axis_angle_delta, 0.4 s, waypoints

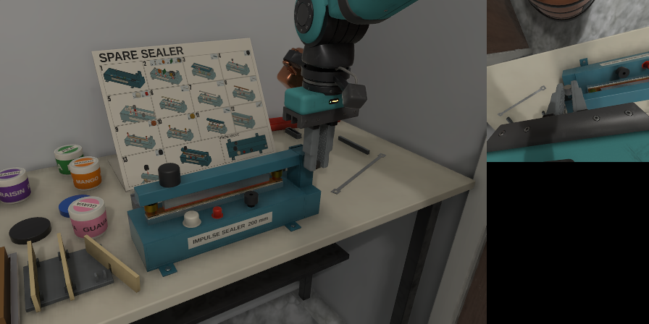R 535 50 105, 0 0 -100, -23 97 0, 14. Camera 33 313 379, 86 -24 -45, -27 -96 0

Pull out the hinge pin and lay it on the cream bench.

position: -3.9 -1.1 -0.1; rotation: -0.04 0.24 -0.97 1.8; gripper: 0.0
